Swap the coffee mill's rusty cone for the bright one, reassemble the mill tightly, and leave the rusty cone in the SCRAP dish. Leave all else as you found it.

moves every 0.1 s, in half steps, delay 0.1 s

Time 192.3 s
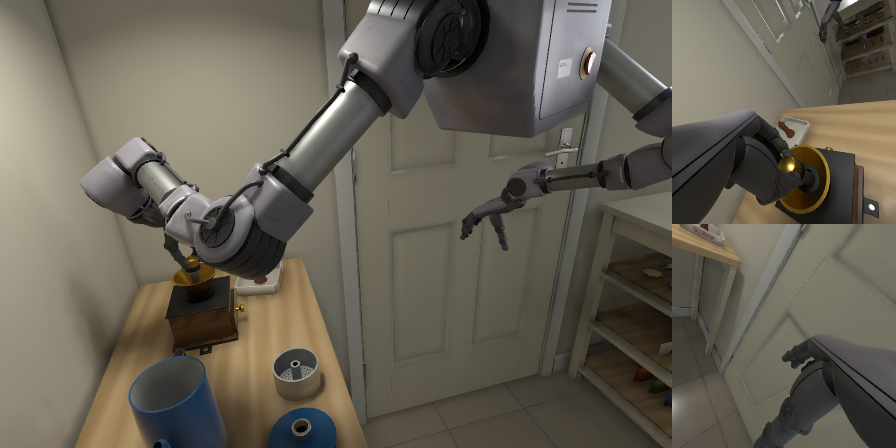C525 R593625494500600500430500572096t515488623i526605624m505606625r484606622l460602603e650545415 L416593431500600500449500414019t519472624i522436626m505439625r488458557l472460551e465551365

Lr500501500l500501501
L500498498500498500500t500501500m500499500
L500498498500498500500i500500499
Lt500503500i500497500m500498500
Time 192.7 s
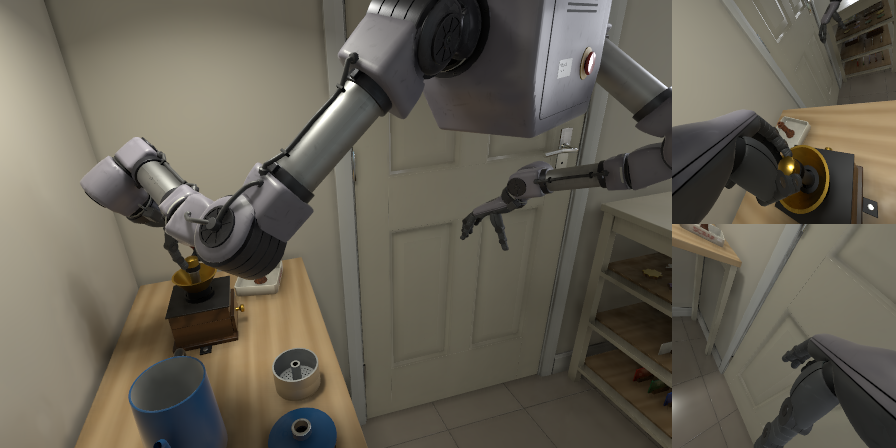C525 R593625494500600500430500572096t515488623i526605624m505606625r484606622l460602603e650545415 L416592431500600500449500414023t520473624i522434626m505436625r488459557l473461552e465551364

L500496500t498506500i501493499m500492499r500501503l500501502
L500478500t497508501i501491500m500488499r500501505l500501504
L502456500500502500500t497501501i500498500m500495500r500501506l500501505
L515434494t497501500i500499500m500497500r500500506l500501504
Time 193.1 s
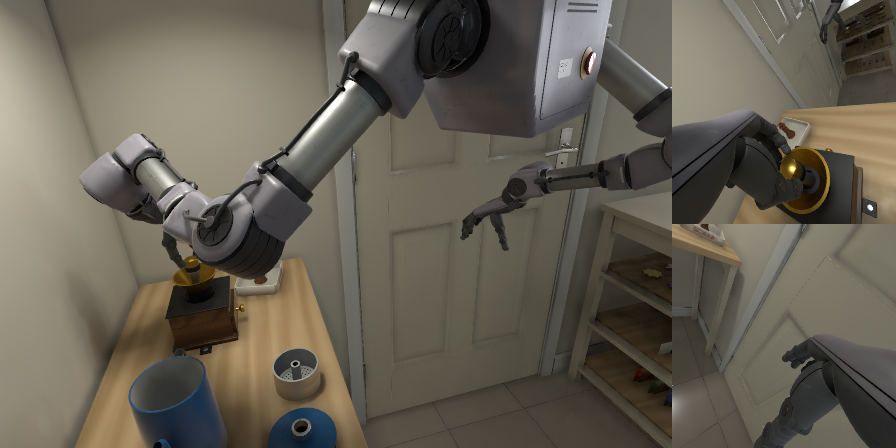C525 R593625494500600500430500572096t515488623i526605624m505606625r484606622l460602603e650545415 L416588431500600500449500414039t517480625i523426625m505426625r489460561l473462556e464549363

L530424488t498504500i500497500m500497501l500500503
L550426479t499508500i501492500m500493500l500500502
L560436475t500510500i501490500m500490500r500500501
L562452477t500511500i501489500m500489500r500500501
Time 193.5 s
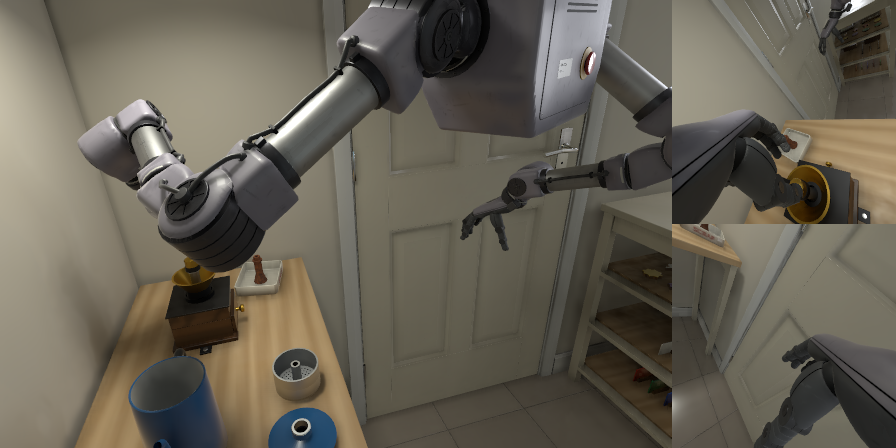C525 R593625494500600500430500572096t515488623i526605624m505606625r484606622l460602603e650545415 L425573427499600499449499414051t515486625i523420625m505420625r489460565l473462559e462534347

L553468482t500510500i501491500m500490500
L532484491m500494500
L513494496
Li500499500
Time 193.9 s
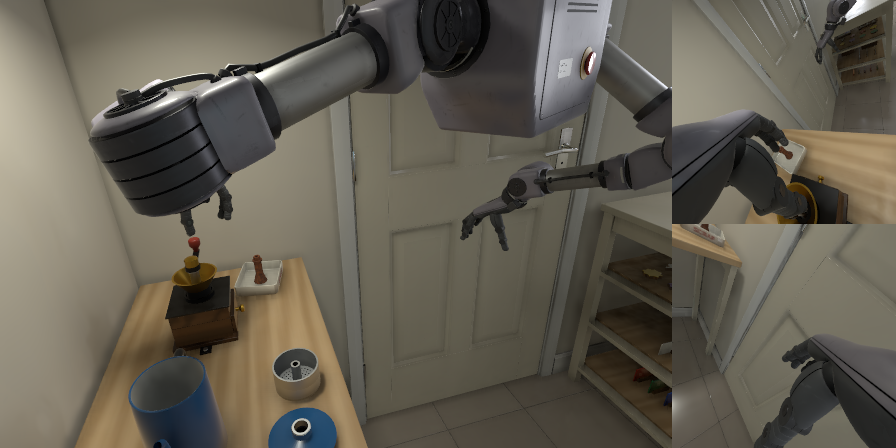C525 R593625494500600500430500572096t515488623i526605624m505606625r484606622l460602603e650545415 L432569425499600499449499414070t515496625i524411625m505411625r489460566l473462559e460515337

hold
hold
hold
hold
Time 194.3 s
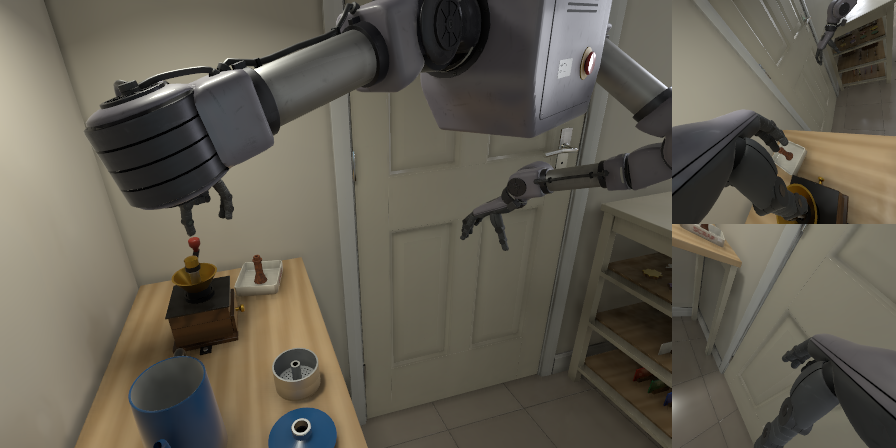C525 R593625494500600500430500572096t515488623i526605624m505606625r484606622l460602603e650545415 L432569425500600500449500414070t515496625i524411625m505411625r489460566l473462559e460515337

hold
hold
hold
hold
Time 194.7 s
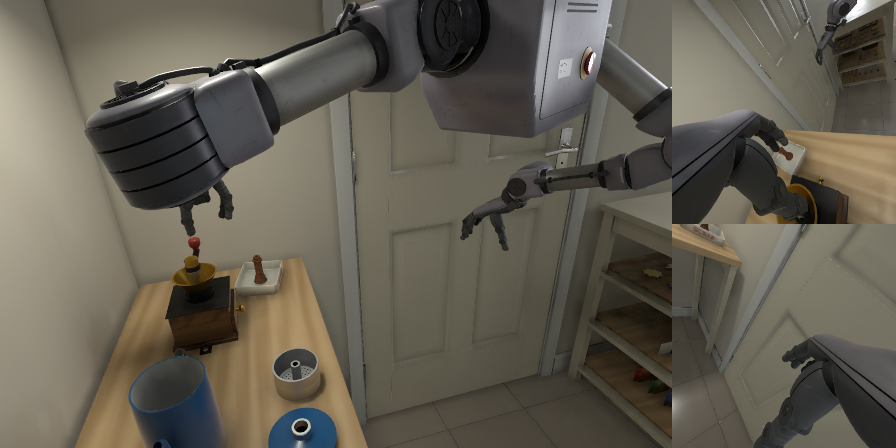C525 R593625494500600500430500572096t515488623i526605624m505606625r484606622l460602603e650545415 L432569425500600500449500414070t515496625i524411625m505411625r489460566l473462559e460515337

done
